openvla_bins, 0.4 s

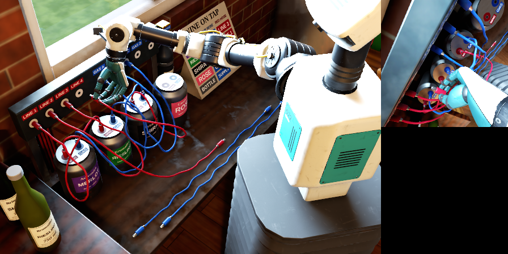R -290 -93 1307, -58 82 -5, 42 35 84, 9, tips 14 35 124, 22 59 127, 4 60 126, -13 55 122, -27 54 109. Base. Camera 1187, 1 -69 -72

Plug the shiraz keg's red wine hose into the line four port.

116 131 142 129 121 132 0 128 128 128 128 128 128 128 128 128 128 128 128 128 128 128 128 128 128
